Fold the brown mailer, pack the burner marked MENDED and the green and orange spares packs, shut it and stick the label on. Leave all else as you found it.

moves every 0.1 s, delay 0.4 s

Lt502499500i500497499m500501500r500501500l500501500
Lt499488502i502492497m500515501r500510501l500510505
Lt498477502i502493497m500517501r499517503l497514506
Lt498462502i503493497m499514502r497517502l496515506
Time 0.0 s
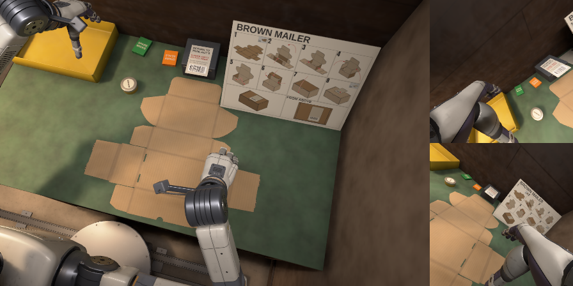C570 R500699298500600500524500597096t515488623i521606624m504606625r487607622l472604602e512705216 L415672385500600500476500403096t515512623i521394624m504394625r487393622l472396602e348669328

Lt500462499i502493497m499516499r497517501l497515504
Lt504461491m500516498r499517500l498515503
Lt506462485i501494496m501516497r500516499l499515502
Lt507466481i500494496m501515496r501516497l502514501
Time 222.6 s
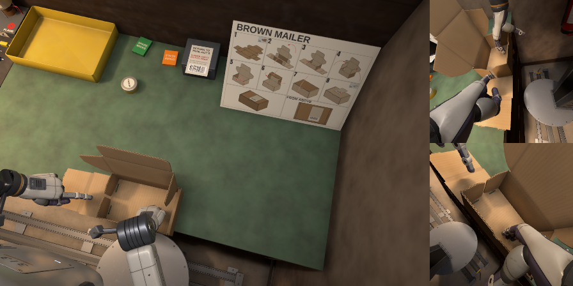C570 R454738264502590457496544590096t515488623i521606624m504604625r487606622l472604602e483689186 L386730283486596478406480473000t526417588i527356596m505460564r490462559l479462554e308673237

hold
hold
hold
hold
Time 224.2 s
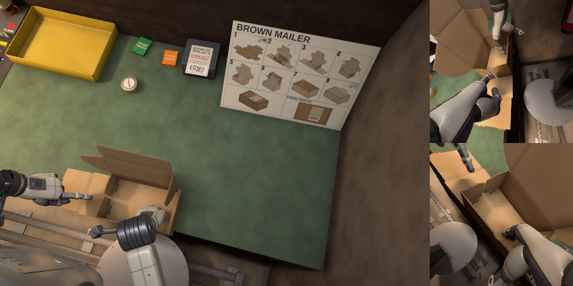C570 R454738264502590457496544590096t515488623i521606624m504604625r487606622l472604602e483689186 L386730283485596478406479473000t526417588i527356596m505460564r490462559l479462554e314677231

L489532473505491490500e494478479
Rm500525494 L496532482503488491500e499492490
L501530495502489492500e501504503
L504521508502493495500e503510509
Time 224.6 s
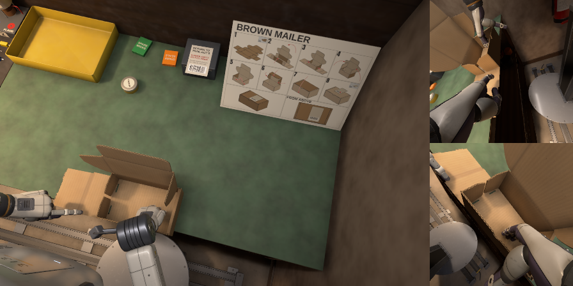C570 R454738264502590457496543590096t515488623i521606624m504605625r487606622l472604602e483689186 L375743274492600496402492480000t526417588i527356596m505460564r490462559l479462554e305663218

L504511517501496498500e504511509
L505502519e504510507
L505497517e503508505
Rm500526493 L504491513e501502502
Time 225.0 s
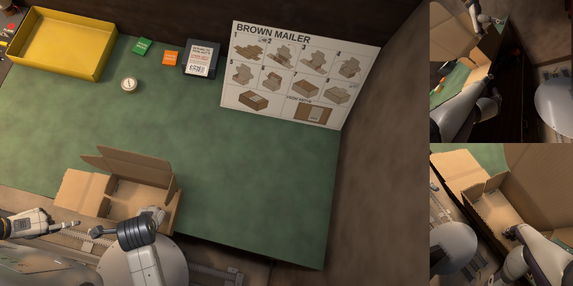C570 R454738264502590457496543590096t515488623i521606624m504605625r487606622l472604602e483689186 L373757266506600502406506466000t526417588i527356596m505460564r490462559l479462554e304659214

L501487509e498496499
L496485506i499499499e494492499
L491484506500501500500i498499500e489487503
L483482508500502500500i497500501e481480510
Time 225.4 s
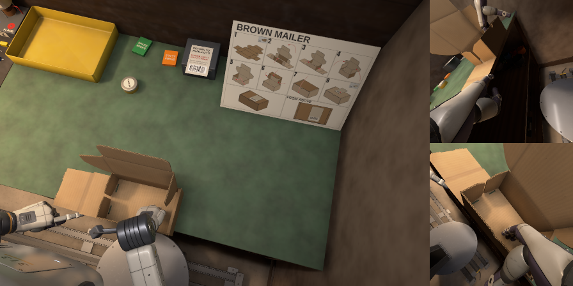C570 R454738264502590457496543590096t515488623i521606624m504604625r487606622l472604602e483689186 L375759272508600503408508462000t526417588i527357597m505460564r490462559l479462554e305662217

L478480509500502499500i497499499e476474516
L479478509500503499500i497497496e476472517
Rm500524494 L485477508499504500500i499496494
L499475505499504500500i501496494
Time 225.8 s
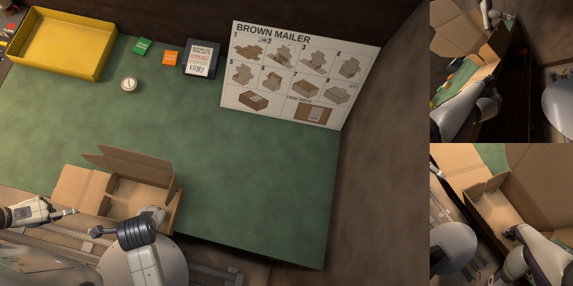C570 R454738264502590457496543590096t515488623i521606624m504606625r487606622l472604602e483689186 L373753275508600503407508463000t526417588i527358598m505460564r490462559l479462554e303659217

L511472504500504500500i504496494
L518473506500506500500i505497495
L521476510499509501500i505498498
Rm500523494 L524479515499512502500i503501502
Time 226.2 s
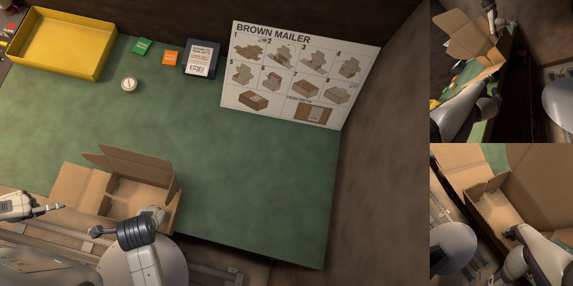C570 R454738264502590457496543590096t515488623i521606624m504606625r487606622l472604602e483689186 L365744278508600503406509468000t526417588i524357597m505460564r490462559l479462554e294648224

L525482519499514502500i500504506
L526486520499515503500i495504506
L528488519499514503500i492504505e513529532
L528491518500513502500i490501502e517531529
